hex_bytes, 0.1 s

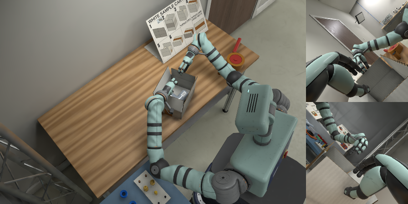R 120 1249 894, -36 81 -47, -49 -59 -64, 35, tips 13 15 105, 17 63 105, 4 63 105. L 65 1209 769, 28 81 51, -39 58 -71, 35, tips 13 -16 105, 18 -63 106, 3 -64 106. Base. Camera 1419, -3 87 49, 100 4 0

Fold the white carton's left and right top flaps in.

8037F980C8008008009008008008008008008008008008008028A679D7FD7D07B98FF800800800800800800800800800800800800
